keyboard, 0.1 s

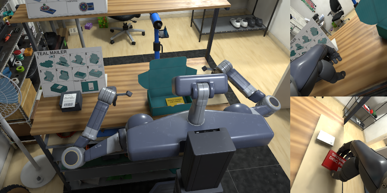R 423 982 1109, 0 100 0, 16 0 99, 49, tips 16 14 124, 21 78 125, 4 78 125, -13 78 122, -27 88 110. L -191 904 876, -2 99 17, 12 17 -98, 32, tips 15 -23 125, 22 -70 126, 3 -70 125, -13 -71 121, -28 -72 109. Base. Camera 1926, -2 71 71, 100 2 0

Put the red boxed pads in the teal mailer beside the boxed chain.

R> a1 r16 s2 x15
